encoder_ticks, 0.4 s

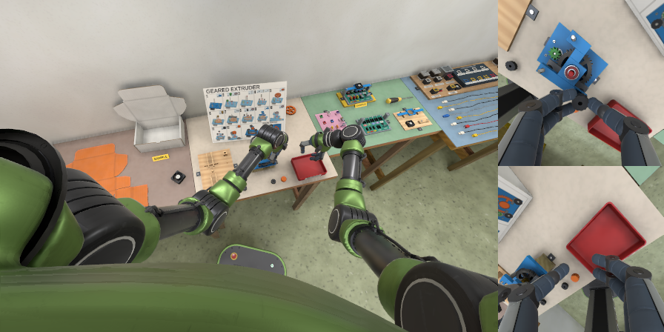R joints 4 22 65 52 -82 93, 626 -148 132, 5 21 -98, -22 -95 -21, 33, tips 0 -26 146, 12 24 147, -12 24 147. L joints -23 16 76 6 -54 170, 586 1 121, -2 1 -100, 86 -51 -2, 15, tips 0 17 144, 12 -15 145, -12 -14 146. Torso joints 829. Base. Head 13 63. Camera 96 13 964, 44 10 -89, 22 -98 0
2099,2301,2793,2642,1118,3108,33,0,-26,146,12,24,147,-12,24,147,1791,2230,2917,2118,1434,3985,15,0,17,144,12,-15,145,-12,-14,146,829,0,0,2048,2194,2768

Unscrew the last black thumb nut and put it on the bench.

2099,2301,2794,2642,1118,3109,33,0,-26,146,12,24,147,-12,24,146,1794,2214,2969,2126,1395,3974,1,0,12,142,12,-11,144,-12,-9,144,829,0,0,2048,2194,2768
